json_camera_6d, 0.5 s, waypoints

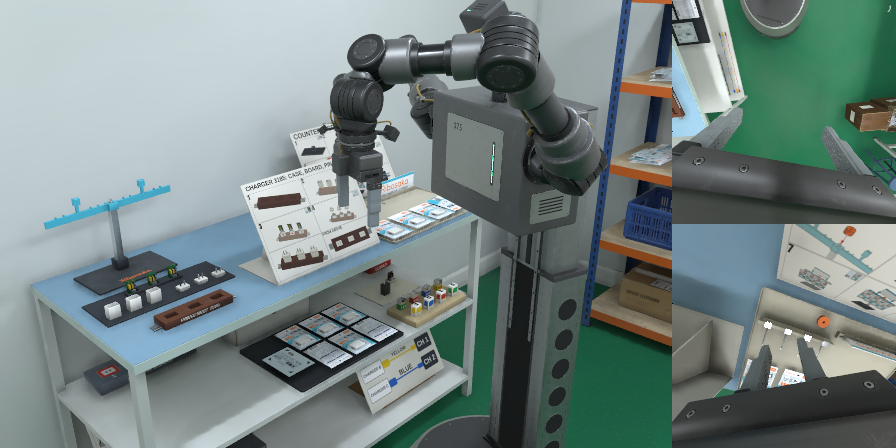R 33 -186 2408, 2 93 37, 24 -36 90, 36. L 41 -27 1317, 2 93 38, 44 33 -84, 110. Base. Camera 1703, -2 -93 -38
{"right": {"position": [0.033, -0.186, 2.408], "rotation": [-0.972, -0.068, 0.227, 0.236, -0.364, 0.901], "gripper": 0.036}, "left": {"position": [0.041, -0.027, 1.317], "rotation": [0.899, -0.182, 0.399, 0.438, 0.330, -0.836], "gripper": 0.110}, "base": [0.000, 0.000, 0.000]}

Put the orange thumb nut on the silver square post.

{"right": {"position": [0.086, -0.111, 2.532], "rotation": [-0.697, -0.261, 0.668, 0.717, -0.274, 0.641], "gripper": 0.036}, "left": {"position": [0.041, -0.027, 1.317], "rotation": [0.899, -0.181, 0.400, 0.438, 0.329, -0.836], "gripper": 0.110}, "base": [0.000, 0.000, 0.000]}
